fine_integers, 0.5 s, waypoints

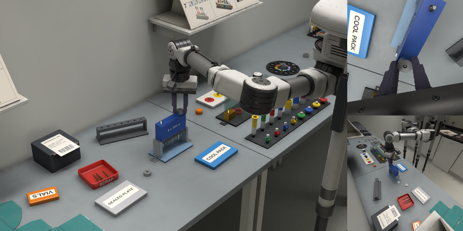R 632 281 146, 0 0 -100, 81 59 0, 24. Base. Camera -413 1424 1038, 59 -63 -51, -73 -68 0
63177,28089,14627,-14171,-28032,1,2410,0,0,0

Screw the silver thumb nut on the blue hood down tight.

63173,28084,14630,-27511,-15191,-13,1801,1,5,0
